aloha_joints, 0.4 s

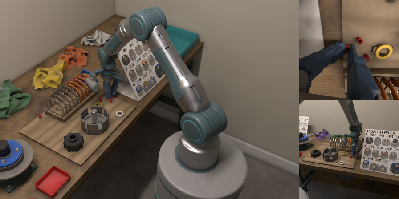R joints 3 47 94 0 39 -4, 623 -36 27, 0 0 -100, -2 100 0, 12. Torso joints 167. Base. Camera -407 745 1108, 52 -55 -65, -69 -72 5
[0.060, 0.814, 1.642, -0.001, 0.681, -0.076, 0.14, 0.167, 0.000, 0.000, 0.000]

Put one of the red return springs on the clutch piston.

[0.061, 0.802, 1.642, -0.001, 0.694, -0.076, 0.11, 0.167, 0.000, 0.000, 0.000]
